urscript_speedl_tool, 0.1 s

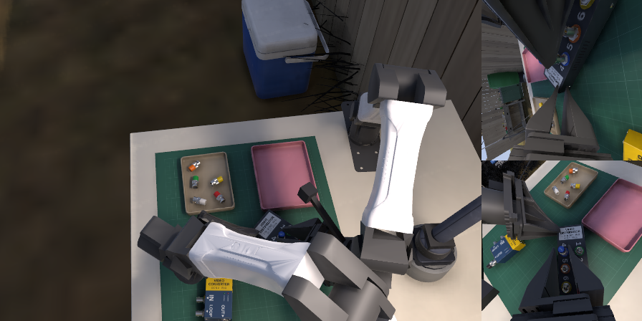R 78 827 398, -60 71 36, 53 2 84, 23. L 22 865 415, 36 63 69, -29 78 -56, 13. Camera 1719, 0 83 56, 100 0 0

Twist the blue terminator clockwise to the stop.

speedl(in_tool([0.034, -0.015, -0.057, 0.35, -0.66, 1.11]), a=5) # right
rq_move(176) # right
speedl(in_tool([0.000, 0.000, 0.000, 0.00, 0.00, 0.00]), a=5) # left
rq_move(210) # left
